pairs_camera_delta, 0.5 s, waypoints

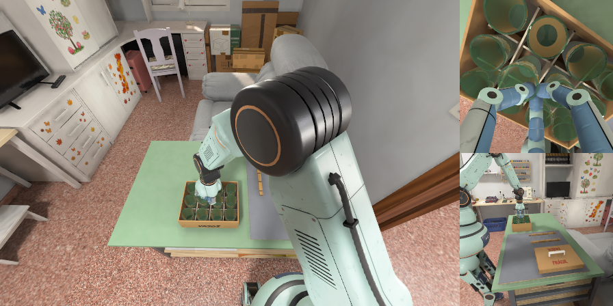R -89 186 707, -10 64 76, 99 7 7, 0, tips 0 -9 146, 6 4 145, -6 3 145. Base. Camera 1567, 0 -64 -77

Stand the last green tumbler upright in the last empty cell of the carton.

position x=-2 y=+10 z=+12 rotation rx=+0.5 ry=+1.0 rz=-0.8 thumb thumb_x=+1 thumb_y=+14 thumb_z=-8 index index_x=-13 index_y=-9 index_z=-9 middle middle_x=+11 middle_y=-11 middle_z=-8 | base forward=+0 left=+0 turn_left=+0.0
